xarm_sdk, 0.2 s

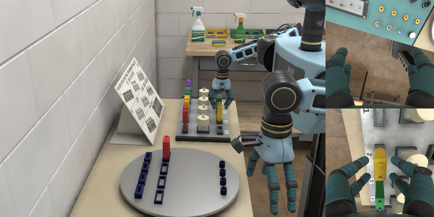R 162 -517 95, 1 0 -100, 97 -26 1, 39, tips 19 -27 131, 19 28 131, -19 27 131, -19 -27 131. L 358 442 338, 0 0 -100, 0 -100 0, 112, tips 19 66 131, 19 -66 131, -19 -66 131, -19 66 131. Base. Camera 688 1088 843, -14 -90 -42, -99 16 -2
right.set_servo_cartesian([161.6, -517.0, 95.1, 179.2, 0.0, 75.0])
right.set_gripper_position(293)
right.move_thumb(18.7, -26.9, 130.7)
right.move_index(18.6, 27.9, 131.4)
right.move_middle(-18.6, 27.4, 131.2)
right.move_ring(-18.6, -26.6, 131.1)
left.set_servo_cartesian([357.8, 441.8, 338.2, 180.0, 0.1, 0.0])
left.set_gripper_position(850)
left.move_thumb(18.6, 66.1, 131.0)
left.move_index(18.6, -66.1, 131.0)
left.move_middle(-18.6, -66.1, 131.0)
left.move_ring(-18.6, 66.1, 131.0)
base.move(0.0, 0.0, 0.0)

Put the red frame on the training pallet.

right.set_servo_cartesian([162.1, -515.9, 124.4, 179.3, 0.0, 75.0])
right.set_gripper_position(330)
right.move_thumb(18.7, -29.8, 130.6)
right.move_index(18.6, 29.6, 131.3)
right.move_middle(-18.6, 29.6, 131.2)
right.move_ring(-18.6, -29.8, 130.9)
left.set_servo_cartesian([357.7, 442.1, 338.2, 179.9, 0.2, 0.0])
